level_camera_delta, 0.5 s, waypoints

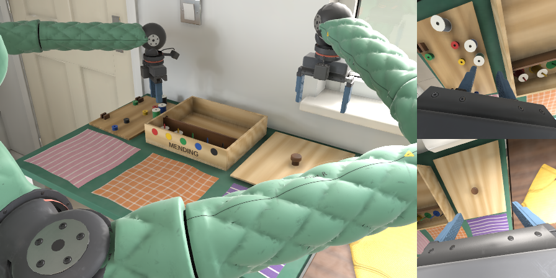R 296 438 964, 0 100 0, 84 0 -54, 110. L -180 566 1291, 0 100 0, 45 0 -90, 44. Base. Camera 671, 0 50 87, 100 0 0

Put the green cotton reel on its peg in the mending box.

R500500500 L493542521501480500499 B500500500
